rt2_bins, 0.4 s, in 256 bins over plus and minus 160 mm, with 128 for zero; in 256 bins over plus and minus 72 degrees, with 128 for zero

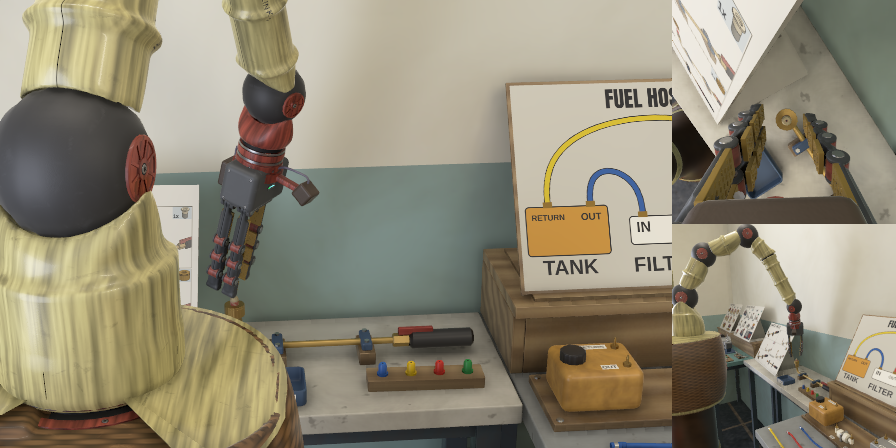R 593 -74 146, 12 24 -96, 89 -46 0, 42. Camera -774 -200 748, 93 -1 -36, -2 -100 -1

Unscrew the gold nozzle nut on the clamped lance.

0 129 126 99 128 128 128 174
